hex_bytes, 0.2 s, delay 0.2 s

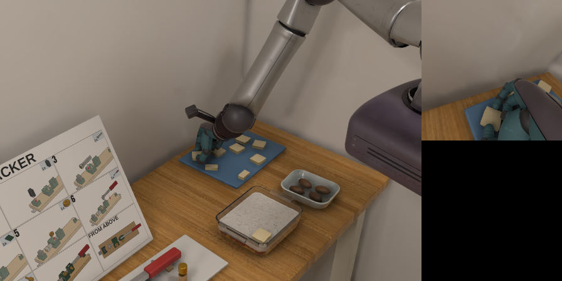R -10 920 1318, -35 94 -3, -8 0 100, 15, tips 17 25 106, 17 67 108, 6 43 68, -10 41 61, -22 40 55. Camera 935, 2 55 83, 100 -3 0

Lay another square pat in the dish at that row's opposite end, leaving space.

7FD6426DA80582693BDE2800800800800800800800800800800800800800800800
